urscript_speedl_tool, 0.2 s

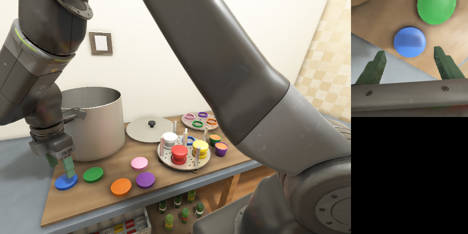R -312 376 371, 1 100 0, 89 0 -47, 72. Base. Camera 451, 3 45 89, 100 -7 0

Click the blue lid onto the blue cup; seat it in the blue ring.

speedl(in_tool([0.000, -0.002, 0.008, 0.00, 0.00, 0.00]), a=5)
rq_move(87)
set_base([0.000, 0.000, 0.00])
